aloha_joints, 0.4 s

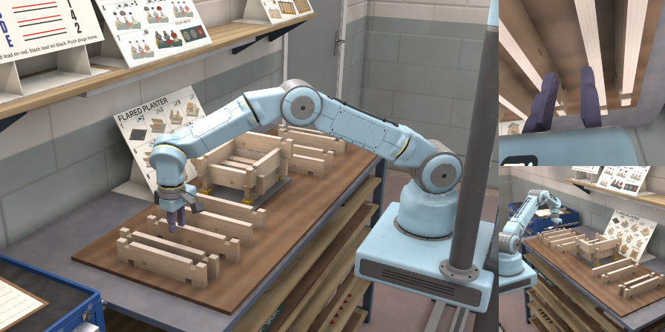R joints -37 58 3 59 -24 74 19, 588 414 110, 0 0 -100, 0 100 0, 27. Torso joints 578. Base. Camera -176 1410 795, 45 -81 -39, -88 -48 0
[-0.638, 1.008, 0.057, 1.029, -0.416, 1.300, 0.329, 0.38, 0.578, 0.000, 0.000, 0.000]

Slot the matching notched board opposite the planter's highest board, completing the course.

[-0.638, 1.007, 0.057, 1.031, -0.416, 1.299, 0.330, 0.38, 0.578, -0.001, 0.026, 0.000]
